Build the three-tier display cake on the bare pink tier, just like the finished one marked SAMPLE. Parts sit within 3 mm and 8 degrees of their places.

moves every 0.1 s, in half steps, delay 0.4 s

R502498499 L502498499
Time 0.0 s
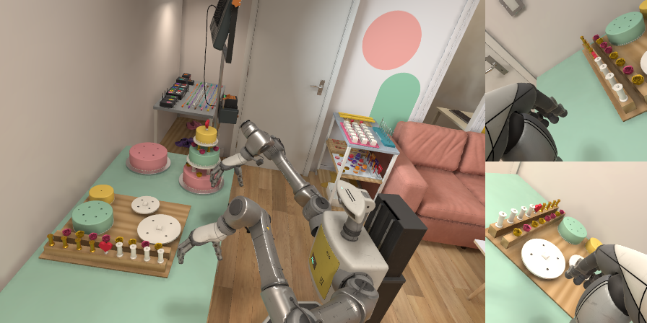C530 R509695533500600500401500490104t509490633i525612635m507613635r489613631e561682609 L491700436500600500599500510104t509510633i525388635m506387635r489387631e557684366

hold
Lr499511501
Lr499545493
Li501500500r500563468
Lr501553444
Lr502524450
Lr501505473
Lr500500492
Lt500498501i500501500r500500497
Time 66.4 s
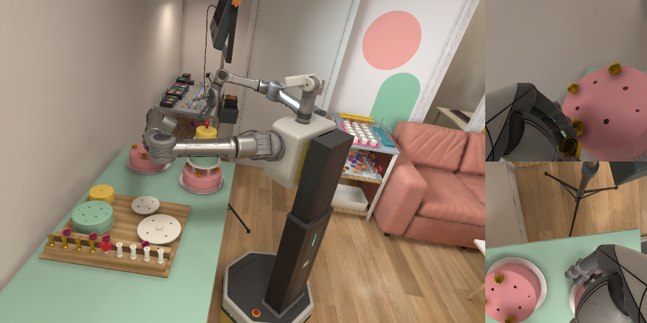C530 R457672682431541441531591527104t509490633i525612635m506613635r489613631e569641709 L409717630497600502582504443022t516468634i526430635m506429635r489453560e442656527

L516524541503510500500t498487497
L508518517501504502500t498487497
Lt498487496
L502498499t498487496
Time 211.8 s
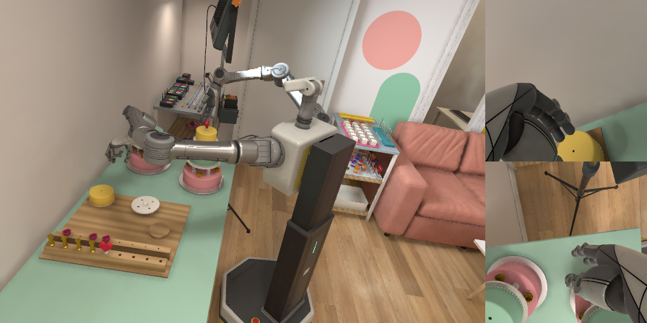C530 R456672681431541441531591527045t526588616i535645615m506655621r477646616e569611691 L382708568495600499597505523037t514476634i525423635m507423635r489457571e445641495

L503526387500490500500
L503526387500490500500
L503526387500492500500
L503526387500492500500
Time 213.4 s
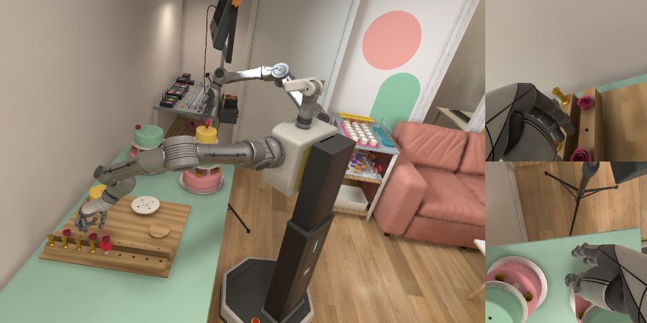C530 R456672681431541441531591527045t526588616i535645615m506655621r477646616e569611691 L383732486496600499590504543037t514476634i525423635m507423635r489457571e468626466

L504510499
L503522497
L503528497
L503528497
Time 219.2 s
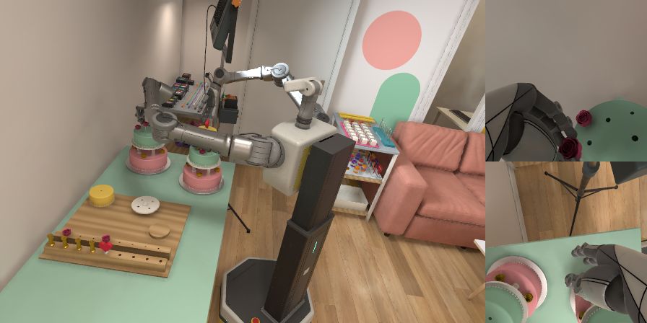C530 R456672682431541441531591527045t526588616i535645615m506655621r477646616e569611691 L395686648497600501592503460022t515469634i526431635m507431635r489453560e441643554

L501520517t501488497
Lt501488497
Lt501488497
L503498497t501488497
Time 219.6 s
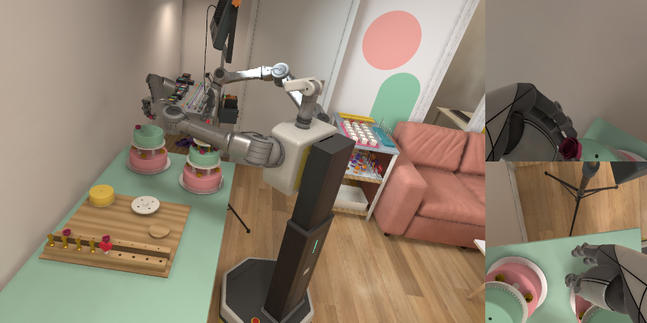C530 R456672682431541441531591527045t526588616i535645615m506655621r477646616e569611691 L397687667496600501587504452022t515469634i526431635m507431635r489453560e446644570

Lt501488497
Lt501488497
Lt501488497
L505496496t501488497
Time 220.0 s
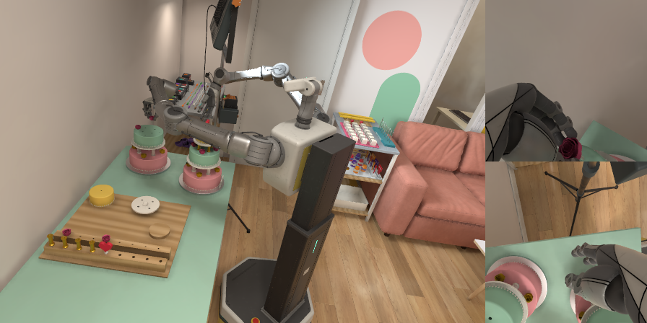C530 R456672681431541441531591527045t526588616i535645615m506655621r477646616e569611691 L396689669496600502587504451022t515469634i526431635m507431635r489453560e446645571

hold
hold
hold
L503508497
L503520497
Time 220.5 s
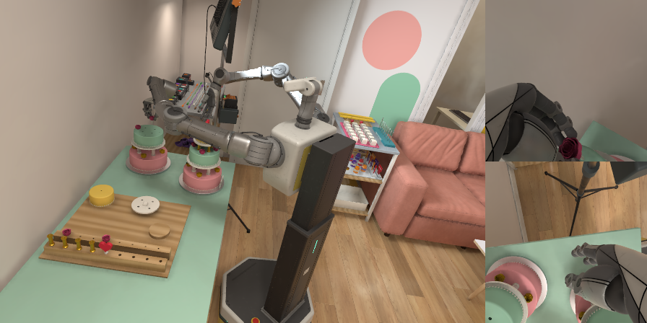C530 R456672682431541441531591527045t526588616i535645615m506655621r477646616e569611691 L397689669496600502587505451022t515469634i526431635m507431635r489453560e446645570

L502530496
L502532496
L503532497
L503530497t501491498i499505499m500504499
L502518499t500497500i500502500m500501500
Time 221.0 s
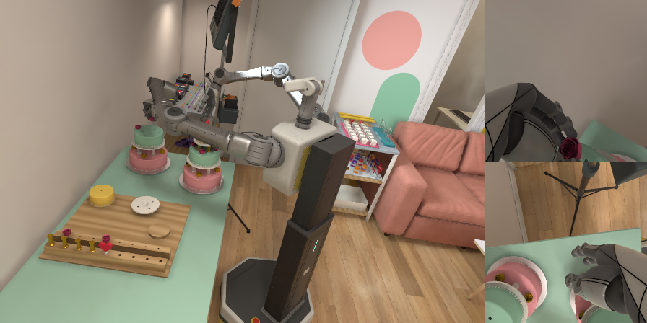C530 R456672682431541441531591527045t526588616i535645615m506655621r477646616e569611691 L397692668496600502587505451022t515469634i526431635m507431635r489453560e446647570

Lt500501500i500499500m500499500
hold
Li500499500m500499500
Lt500501500i500499500m500499500
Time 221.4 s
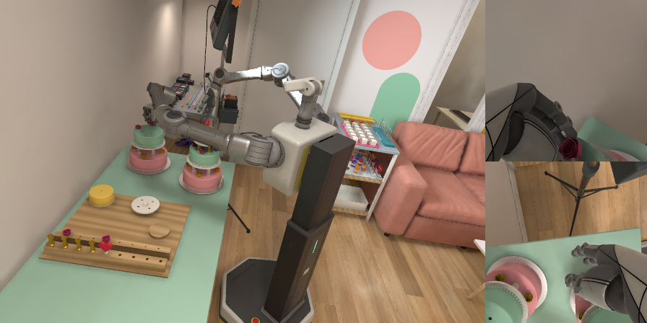C530 R456672682431541441531591527045t526588616i535645615m506655621r477646616e569611691 L396699668496600502587505451022t515469634i526431635m507431635r489453560e446650570

Lt500503500i500497500m500497500
Lt499504500i500496500m500496500
Li500496500m500496500r500501501
Lt500501500r500502505
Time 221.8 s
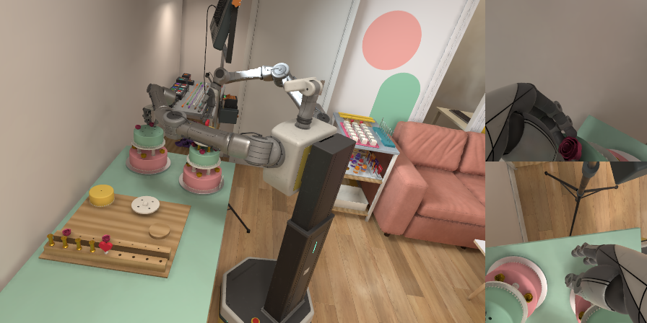C530 R456672682431541441531591527045t526588616i535645615m506655621r477646616e569611691 L396699668496600502587504451026t515471634i526430635m507429635r489453560e446650570

L503494497r500501506
L505474493i499499500r500501506
L505454483500498500500t500501500i499498500m500498500r500501506
L503448453500496500500t500502500
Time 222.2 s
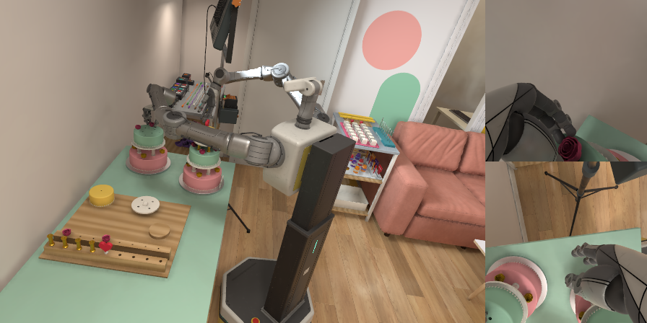C530 R456672682431541441531591527045t526588616i535645615m506655621r477646616e569611691 L396699668496600502587505451033t514475634i526425635m507425635r489454561e446650570

L501460422500494500500r500501503
L501480396500492500500i500499500
L502498388499492498500e476508404
L501510386499490498500
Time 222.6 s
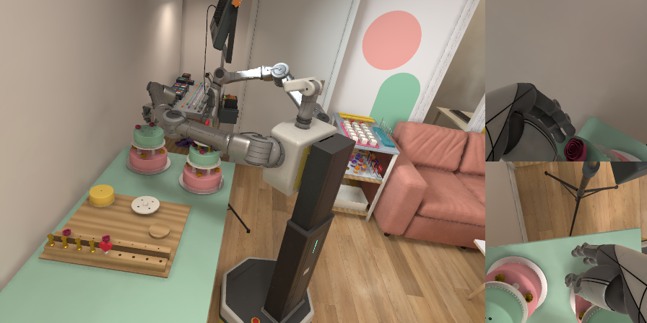C530 R456672682431541441531591527045t526588616i535645615m506655621r477646616e569611691 L397693666496600502587505452035t514475634i525424635m507423635r489456569e444646565

L501518386499490498500
L502520388499490498500
L503522387499492498500
L503522387499492498500
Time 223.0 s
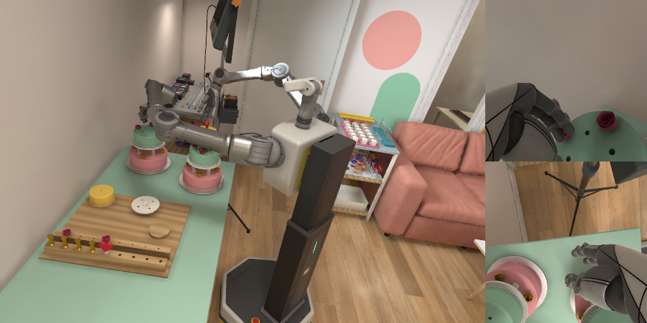C530 R456672681431541441531591527045t526588616i535645615m506655621r477646616e569611691 L397690646495600502590505456038t514476634i525422635m507423635r489457571e439646544

L503522387499492498500
L502524388499490498500
L500526389499490498500
L502526391499490498500
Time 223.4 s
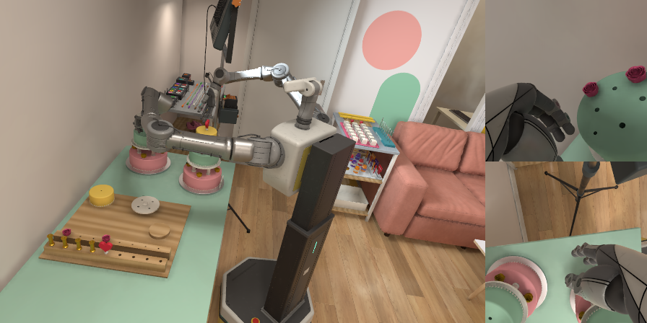C530 R456672682431541441531591527045t526588616i535645615m506655621r477646616e569611691 L396695623495600502593506462038t514476634i525422635m507422635r489457571e439646522

L502524391499492498500
L503524389499492498500
L503524389499490498500
L503524389500490500500
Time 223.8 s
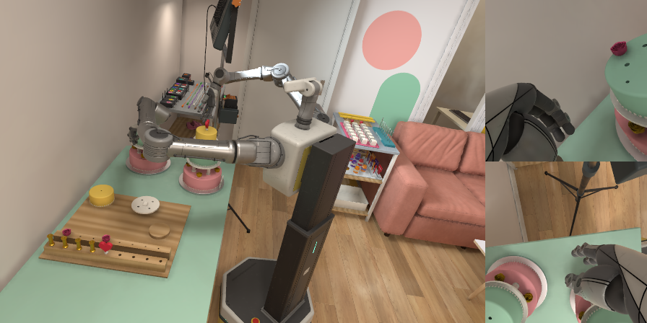C530 R456672681431541441531591527045t526588616i535645615m506655621r477646616e569612691 L396700600495600502595505469038t514476634i525422635m507422635r489457571e443643503

L502524391500490500500
L502526391499492498500
L503524392499492498500
L503524392500490500500
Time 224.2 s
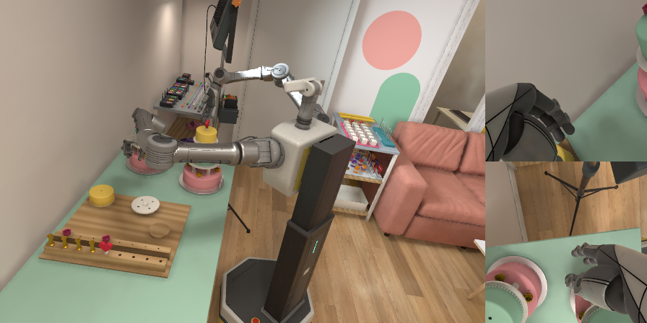C530 R456672681431541441531591527045t526588616i535645615m506655621r477646616e569612691 L396706577495600501597505475038t514476634i525422635m507422635r489457571e450638486

L502524391500490500500
L502524391500492500500
L502524391500492500500
L503524392500490500500
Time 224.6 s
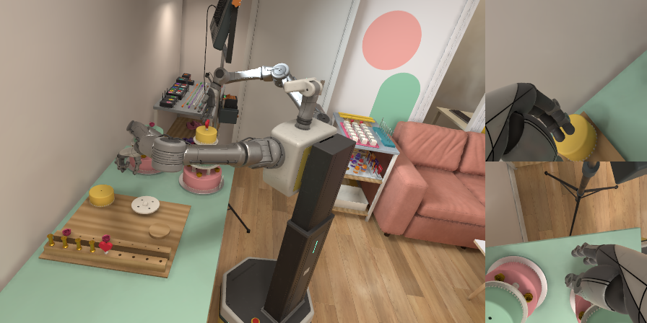C530 R456672681431541441531591527045t526588616i535645615m506655621r477646616e569612691 L396711555496600501598505481038t514476634i525422635m507422635r489457571e460630473

L502524391499490498500
L502524391499490498500
L503524389498490501500
L504524391498492501500
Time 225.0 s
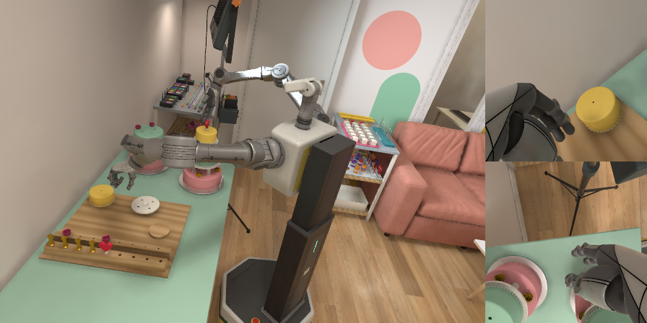C530 R456672681431541441531591527045t526588616i535645615m506655621r477646616e569612691 L396717532495600501599505487038t514476634i525422635m507422635r489457571e469622466

L503524392500492500500
L502524395500490500500
L502526403500490500500
L502528426
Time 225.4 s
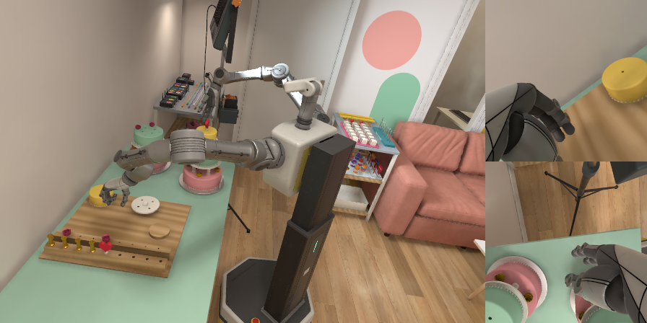C530 R456672681431541441531591527045t526588616i535645615m506655621r477646616e569612691 L396723510496600500600504494038t514476634i525422635m507422635r489457571e475616464

L503528453498496501500
L502518477
hold
hold
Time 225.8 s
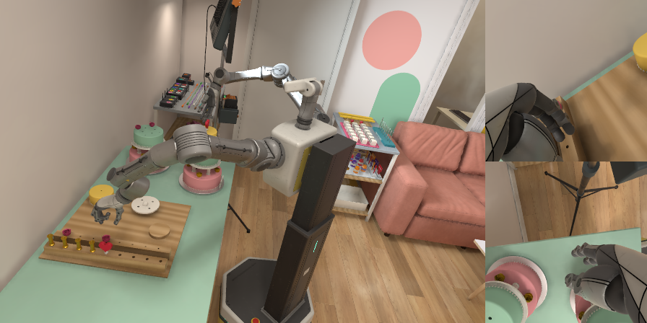C530 R456672681431541441531591527045t526588616i535645615m506655621r477646616e569612691 L396728489496600500600504500038t514476634i525422635m507422635r489457571e476615464

hold
hold
hold
L503498503
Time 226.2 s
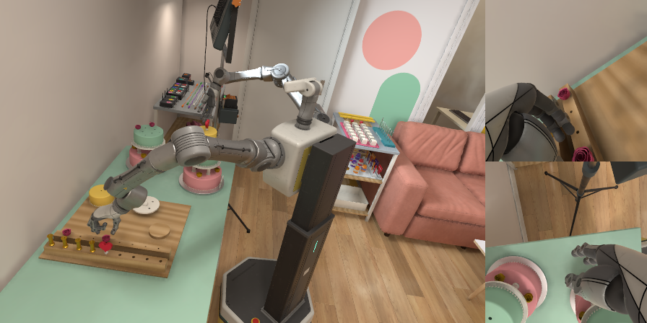C530 R456672681431541441531591527045t526588616i535645615m506655621r477646616e569612691 L396732484496600500600504501038t514476634i525422635m507422635r489457571e475616464

hold
hold
hold
L504510499
L503522497
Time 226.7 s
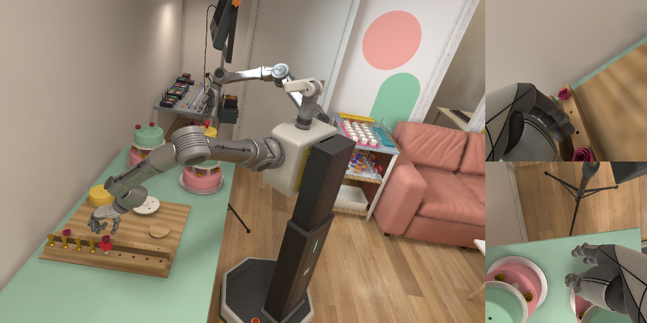C530 R456672681431541441531591527045t526588616i535645615m506655621r477646616e569612691 L396732485496600500600504501038t514476634i525422635m507422635r489457571e475616464

L503528500
L503528500
L504526499
L504522499
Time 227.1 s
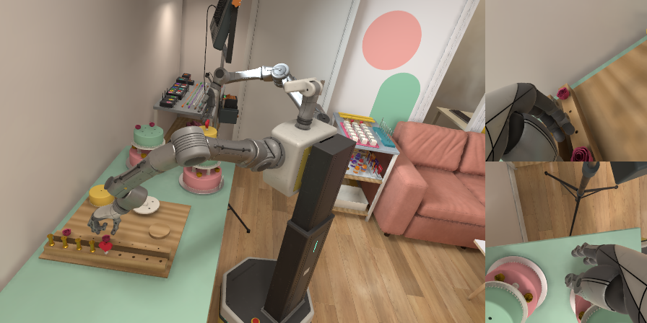C530 R456672681431541441531591527045t526588616i535645615m506655621r477646616e569612691 L396734485496600500600504501038t514476634i525422635m507422635r489457571e474618464

L503512500
hold
hold
Lt500499500i500502500m500502500
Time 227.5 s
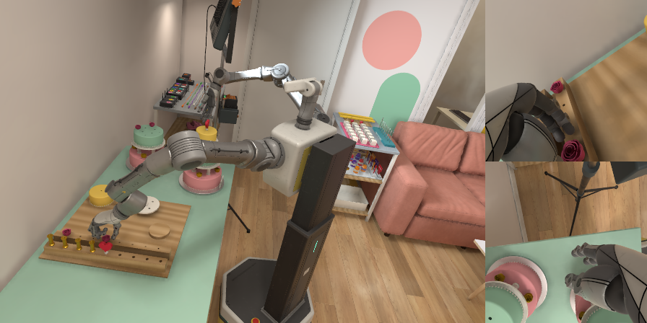C530 R456672681431541441531591527045t526588616i535645615m506655621r477646616e569612691 L396740485496600500600504501038t514476634i525422635m507422635r489457571e472621464

Lt501496500i500505500m500505500
hold
L504498499t501496500i500505500m500505500
Lt501497500i500505500m500505500
Lt500497500i500505500m500505500
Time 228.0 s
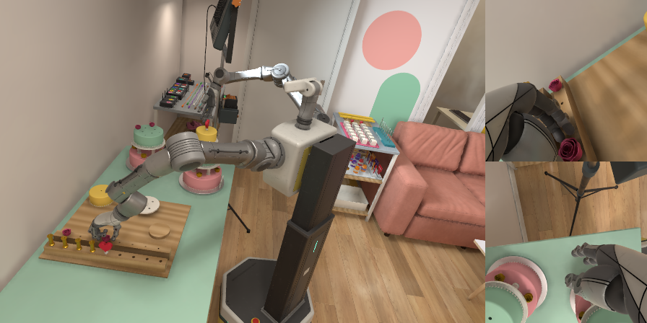C530 R456672681431541441531591527045t526588616i535645615m506655621r477646616e569612691 L396740485496600500600504501035t514475634i525424635m507425635r489457571e472622464

Lt500497500i500505500m500505500
Lt500501500i500505500m500499500
Lt500497499i500502499m500502499
Lt501492498i499503499m499504498r500500498
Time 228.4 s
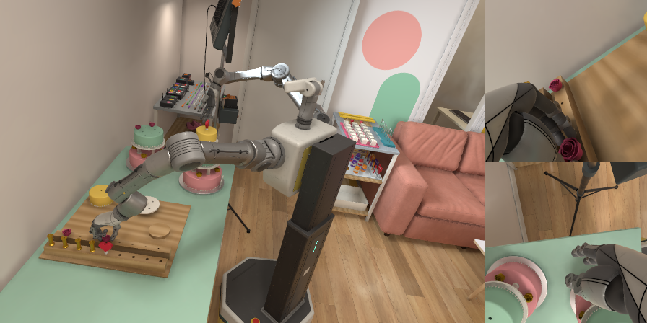C530 R456672681431541441531591527045t526588616i535645615m506655621r477646616e569612691 L396740485496600500600504501025t515471634i525431636m507430636r489457571e472622464

Lt501488497i499504498m499506497r500500497
Lt501491498i499503499m500505498r500500497
L504494502t501491499i500504499r500500497
L504476502t500491498r500500497
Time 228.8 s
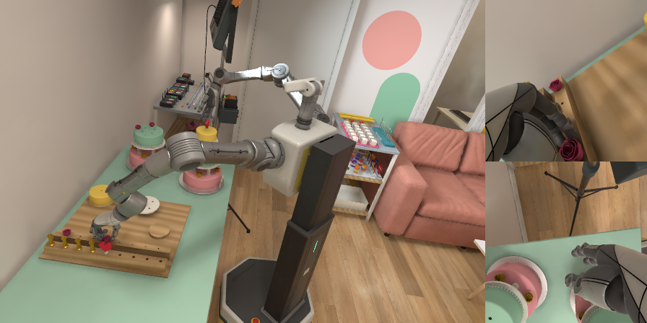C530 R456672681431541441531591527045t526588616i535645615m506655621r477646616e569612691 L396740485496600500600504501024t515471634i526432635m507431635r489457571e472622464

L504454502t500491498r500500497
L505432506500502500500t500491498r500499497
L505420522t500491498i499505499r500499497
L504424553500506500500t501490498m499505499r500499497
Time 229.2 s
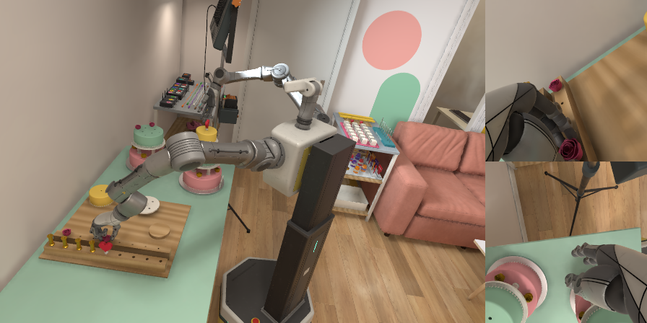C530 R456672681431541441531591527045t526588616i535645615m506655621r477646616e569612691 L396739485496600500600504501023t515470634i526432635m507431635r489457566e472621464

L504438584502512499500t501489497i499505498m499506498r500499497
L502454604502514499500t501488497
L501464610500514500500t501488497i499506498r500499499
L501470612501514502500t501488497r500499499
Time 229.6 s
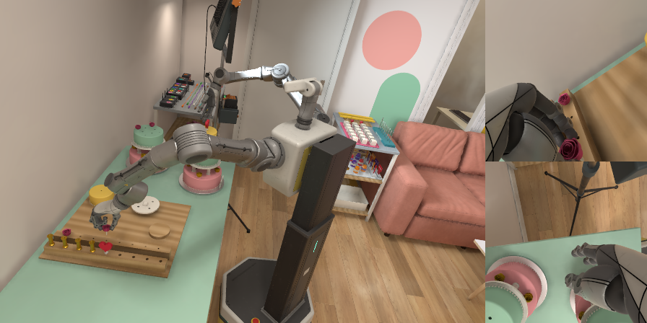C530 R456672681431541441531591527045t526588616i535645615m506655621r477646616e569612691 L396724490496600499600504499022t515470634i526433636m507431635r489455563e478612464

L504470613501516502500t501488497
L504468613503516500500t501488497
L503468611502516499500t501488497
L501470612500514500500t501488497
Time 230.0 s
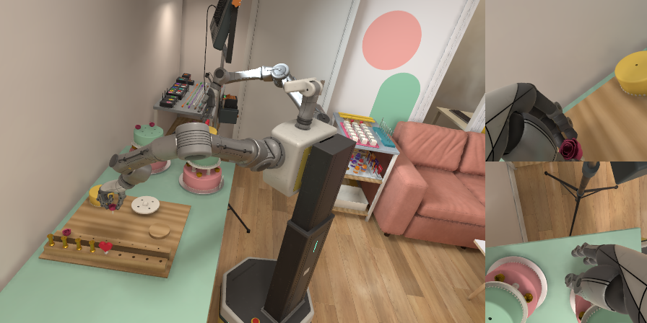C530 R456672682431541441531591527045t526588616i535645615m506655621r477646616e569612691 L396717512496600500599504489022t515470634i526433635m506432635r489454560e476614464

L502470614500514500500t500488497
L504468613501514502500t500488497e450548533
L504468613501516502500t500488497
L504468613501516502500t500488497
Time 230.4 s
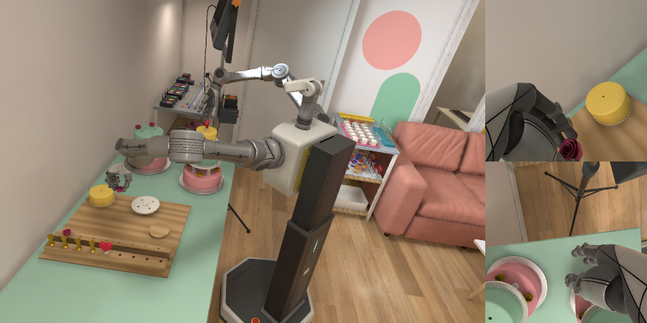C530 R456672681431541441531591527045t526588616i535645615m506655621r477646616e569612691 L396711535496600501598504479022t515470634i526433635m506432635r489454560e469621467

L503470611500514500500t500488497
L500468611500514500500t500488497
L501468612501514502500t500488497
L504468613501516502500t500488497m500506498
